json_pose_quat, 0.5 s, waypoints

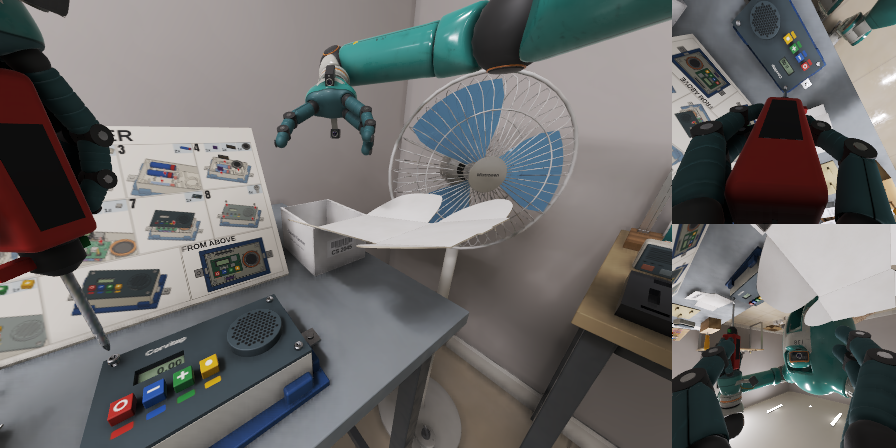R 434 -313 246, -51 65 -57, -78 -62 -1, 111, tips 0 -65 146, 12 64 147, -12 64 147. L 426 -25 210, 4 -2 -100, -64 77 -4, 35, tips 0 25 144, 12 -27 146, -12 -27 147. Base. Head -46 22. Camera 173 -67 254, 64 -67 -37, -72 -69 0
{"right": {"position": [0.434, -0.313, 0.246], "rotation": [0.205, -0.799, 0.384, 0.416], "gripper": 0.111, "thumb": [0.000, -0.065, 0.146], "index": [0.012, 0.064, 0.147], "middle": [-0.012, 0.064, 0.147]}, "left": {"position": [0.426, -0.025, 0.210], "rotation": [0.016, -0.338, 0.941, -0.016], "gripper": 0.035, "thumb": [0.000, 0.025, 0.144], "index": [0.012, -0.027, 0.146], "middle": [-0.012, -0.027, 0.147]}, "base": [0.000, 0.000, 0.000], "head": [-0.804, 0.383]}

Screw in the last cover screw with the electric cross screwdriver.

{"right": {"gripper": 0.112}, "left": {"position": [0.425, -0.025, 0.193], "gripper": 0.020, "thumb": [0.000, -0.011, 0.126], "index": [0.012, 0.005, 0.134], "middle": [-0.012, 0.005, 0.135]}}
